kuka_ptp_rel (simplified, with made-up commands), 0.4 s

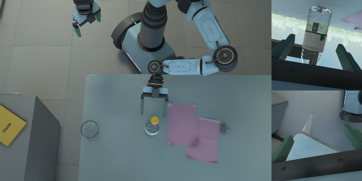R joints 121 -3 -112 68 -52 83 142, 458 59 213, 0 0 -100, -98 -19 0, 110. L joints 98 83 -124 124 7 -86 112, 427 540 88, 59 73 -35, -78 63 0, 92. Torso joints 123. Camera 728 766 1244, -24 -29 -93, -82 57 3

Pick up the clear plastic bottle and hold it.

R: PTP_REL {A1 -0.03, A2 -0.03, A3 -0.01, A4 -0.07, A5 0.00, A6 0.02, A7 -0.04}
L: PTP_REL {A1 -0.21, A2 -0.25, A3 0.03, A4 -1.00, A5 -0.01, A6 0.80, A7 0.11}
